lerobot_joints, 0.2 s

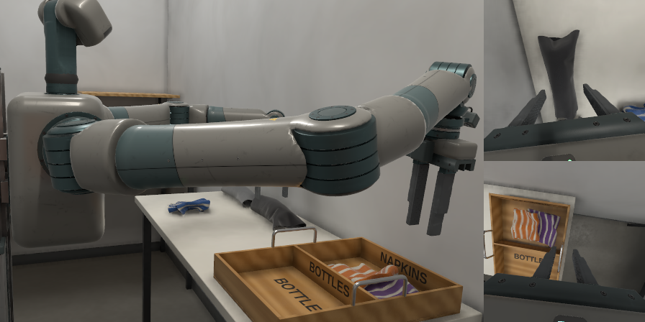R joints 99 52 -82 78 -83 104 -152, 658 -422 208, 0 9 -100, 0 -100 -9, 42. L joints 93 38 -93 67 92 -90 -61, 740 350 81, 0 1 -100, -100 0 0, 96. Torso joints 605. Base. Camera 10 -1048 445, 40 90 -16, 92 -40 4
{"right_j1.pos": 99.2, "right_j2.pos": 52.4, "right_j3.pos": -81.9, "right_j4.pos": 78.1, "right_j5.pos": -82.8, "right_j6.pos": 104.0, "right_j7.pos": -152.5, "right_grip.pos": 33, "left_j1.pos": 93.2, "left_j2.pos": 38.5, "left_j3.pos": -92.9, "left_j4.pos": 67.0, "left_j5.pos": 92.3, "left_j6.pos": -90.0, "left_j7.pos": -61.3, "left_grip.pos": 75, "t1.pos": 604.9, "forward.pos": 0.0, "left.pos": 0.0, "turn_left.pos": 0.0}

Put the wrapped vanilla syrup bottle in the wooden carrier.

{"right_j1.pos": 99.1, "right_j2.pos": 52.4, "right_j3.pos": -81.9, "right_j4.pos": 78.1, "right_j5.pos": -82.8, "right_j6.pos": 103.9, "right_j7.pos": -152.5, "right_grip.pos": 33, "left_j1.pos": 90.2, "left_j2.pos": 38.3, "left_j3.pos": -93.7, "left_j4.pos": 67.1, "left_j5.pos": 91.1, "left_j6.pos": -86.5, "left_j7.pos": -61.1, "left_grip.pos": 75, "t1.pos": 606.2, "forward.pos": 0.0, "left.pos": 0.1, "turn_left.pos": 0.0}
